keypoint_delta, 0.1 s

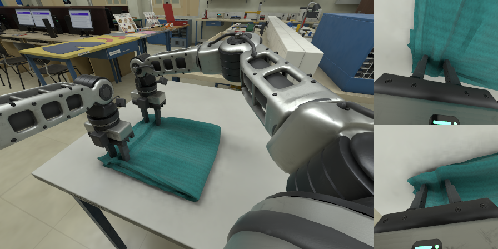R -133 355 495, 0 100 0, 94 0 -35, 42. L -200 356 319, 1 100 0, 94 -1 -35, 38. Base. Head -43 37. Camera 1176, 0 60 80, 100 0 0

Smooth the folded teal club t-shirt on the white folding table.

R500504501506499497491500503 L500504501491500503506499497 B500500500
